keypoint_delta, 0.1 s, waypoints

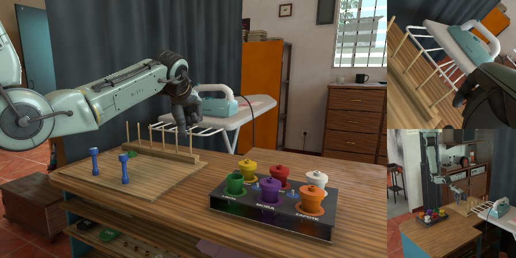R -23 211 821, 12 98 14, 20 -17 97, 19, tips 22 29 129, 23 83 130, 8 52 89, -14 49 79. Base. Camera 349, 0 23 97, 100 1 0

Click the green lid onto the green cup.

R426507550516499502494498513t500500500i500500500m500501499r500500499 B499500500
